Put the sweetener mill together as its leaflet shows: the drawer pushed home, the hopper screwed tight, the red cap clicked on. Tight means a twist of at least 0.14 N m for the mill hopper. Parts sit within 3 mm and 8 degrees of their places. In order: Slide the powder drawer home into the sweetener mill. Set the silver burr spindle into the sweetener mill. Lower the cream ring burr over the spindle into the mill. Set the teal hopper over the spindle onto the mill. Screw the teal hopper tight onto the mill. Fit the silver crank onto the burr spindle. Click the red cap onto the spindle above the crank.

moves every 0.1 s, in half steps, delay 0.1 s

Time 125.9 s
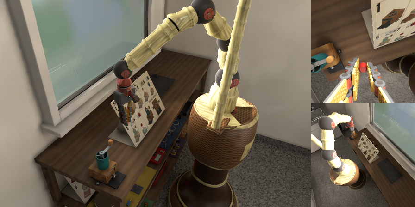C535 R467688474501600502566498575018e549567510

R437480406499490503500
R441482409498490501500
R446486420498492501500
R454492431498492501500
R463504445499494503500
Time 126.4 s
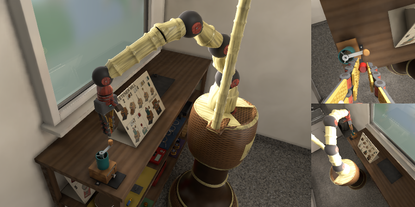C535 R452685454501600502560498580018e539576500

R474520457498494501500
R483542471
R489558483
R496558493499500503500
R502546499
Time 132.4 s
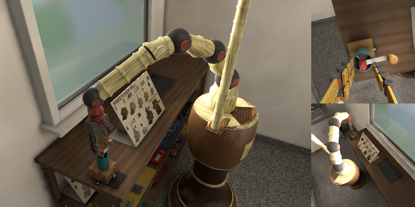C535 R445699443500600501557499582052e530588492

R504414500
R502416499500500500510
R503434501
R503452501
R503474501
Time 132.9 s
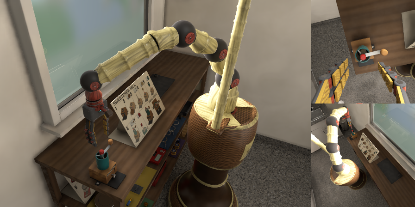C535 R445683443500600501557499582070e533583494

R504488500
hold
hold
hold
hold
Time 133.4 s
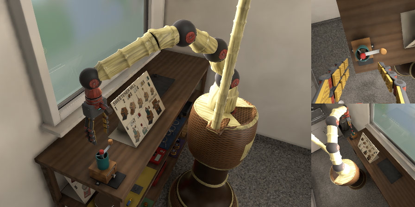C535 R445681443500600501557499582070e533582494

hold
R503496501
hold
hold
hold
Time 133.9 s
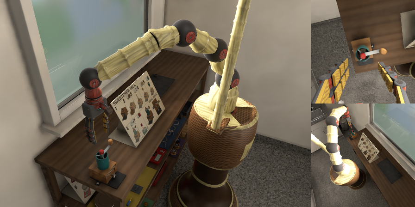C535 R445681443500600501557499582070e533582494

done
